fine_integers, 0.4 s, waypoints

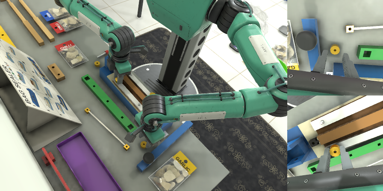R 507 57 95, 1 0 -100, 35 94 0, 23. L 607 311 54, -1 0 -100, -22 -97 1, 36. Base. Camera 966 497 854, -50 -33 -80, -68 72 13
50680,5683,9463,5514,30863,19,2301,60713,31103,5440,31170,-3507,-191,3561,0,0,0

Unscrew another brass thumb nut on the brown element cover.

50672,5633,9464,-9363,29950,-69,38,60710,31051,5487,31169,-3506,-188,3561,-35,1,1
